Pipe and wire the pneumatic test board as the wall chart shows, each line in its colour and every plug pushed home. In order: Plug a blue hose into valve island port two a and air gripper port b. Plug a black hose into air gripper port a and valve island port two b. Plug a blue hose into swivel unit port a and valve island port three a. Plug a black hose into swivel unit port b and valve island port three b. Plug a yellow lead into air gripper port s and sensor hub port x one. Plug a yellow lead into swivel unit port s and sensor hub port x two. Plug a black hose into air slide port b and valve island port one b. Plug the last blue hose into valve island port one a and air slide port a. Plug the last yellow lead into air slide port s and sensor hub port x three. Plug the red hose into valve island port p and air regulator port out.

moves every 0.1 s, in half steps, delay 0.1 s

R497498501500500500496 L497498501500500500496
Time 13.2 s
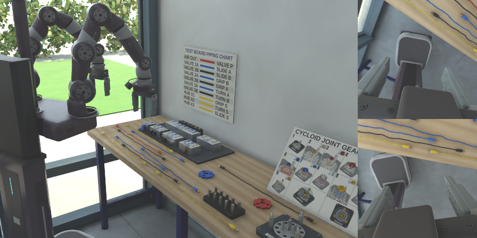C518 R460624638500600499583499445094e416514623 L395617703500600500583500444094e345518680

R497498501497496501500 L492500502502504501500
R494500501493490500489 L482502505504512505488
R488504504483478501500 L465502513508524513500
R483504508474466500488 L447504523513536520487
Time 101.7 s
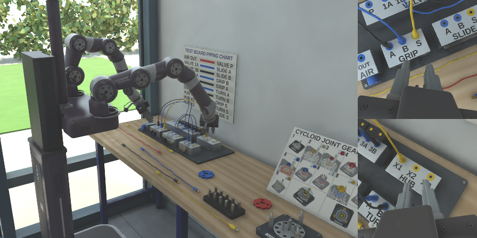C518 R542668692513578562598500479019e491570641 L458668745547587514502515401028e404557719

R434478413476502499500 L444508465518528549508
R422478417473500500500 L444508465518524549500
R422482421471500500500 L446506467520524550506
R424486421470500497500 L446508467518524549500
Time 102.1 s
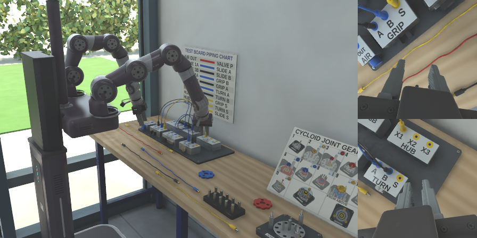C518 R530663674515586549597495478019e487554635 L447670738517596520475524406044e410552713

R432492421464496494510 L444510467518526549500
R442500421456492488500 L444510467518528549500
R452506432456490486511 L451508471517524545500
R461508446461488491500 L460508479512520536500
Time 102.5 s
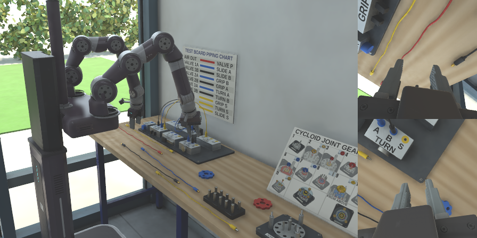C518 R517660657521594527597483483029e479542634 L436672731488594533449522417050e418554705

R468508458467488493500 L467506482510518529500
R472508459467486492508 L469506483512518529500
R470508450461480491500 L464506479514522536500
R469508446455474490504 L460506477516526538500
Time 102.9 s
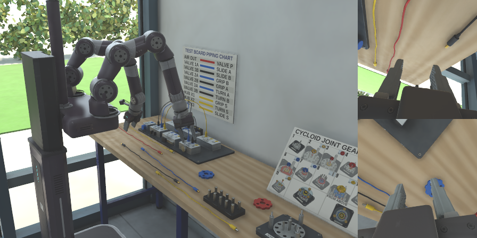C518 R511662647526596504596474498046e469542635 L428673726470585544433514427050e424559697

R468512442451470489500 L464504478513524534500
R468516442449470490500 L471502483510518527500
R470522444450470493500 L481502492507510516500
R471526446452470495500
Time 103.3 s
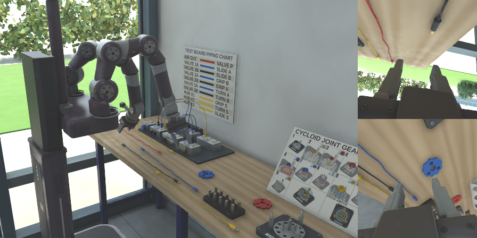C518 R504665634535591478591471529050e462547637 L421674721459570558419502441050e428568688

R469528446452468495500 L498500502500500502500
R469526446452468495500
R469526446452468495500
R472524451456470496500
